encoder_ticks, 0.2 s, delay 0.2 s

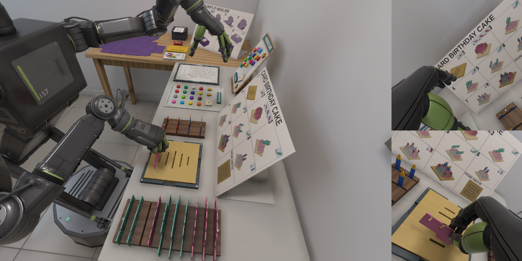R joints 64 34 -70 122 -148 87 -107, 471 -51 86, 12 11 -99, 98 12 13, 0, tips 15 41 124, 24 54 125, 6 53 125, -10 42 56, -22 42 51. L joints 95 33 -56 84 61 -101 40, 580 191 322, 0 0 -100, -100 0 0, 96, tips 15 12 123, 21 -106 124, 4 -106 125, -13 -107 122, -28 -104 102. Torso joints 352. Base. Camera 667 -439 591, -13 70 -70, 97 22 5
2772,2433,1248,3441,363,3034,828,0,15,41,124,24,54,125,6,53,125,-10,42,56,-22,42,51,3126,2424,1410,3003,2747,904,2505,96,15,12,123,21,-106,124,4,-106,125,-13,-107,122,-28,-104,102,352,0,0,2048

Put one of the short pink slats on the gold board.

2765,2420,1238,3435,347,3034,836,0,16,54,120,22,47,122,6,47,122,-11,42,56,-21,42,51,3126,2424,1410,3003,2747,905,2505,96,15,12,123,21,-106,124,4,-106,125,-13,-107,122,-28,-104,102,352,0,0,2048
